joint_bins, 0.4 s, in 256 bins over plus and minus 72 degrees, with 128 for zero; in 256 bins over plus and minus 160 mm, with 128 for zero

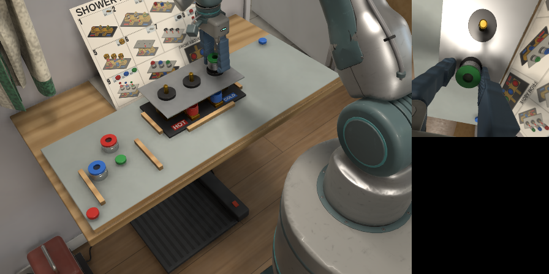R joints 5 39 99 -1 42 83, 596 -52 118, 0 -1 -100, 100 3 0, 49. Torso joints 185. Camera -152 469 773, 57 -38 -73, -58 -81 -4

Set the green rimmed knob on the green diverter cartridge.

128 129 127 128 128 128 138 128
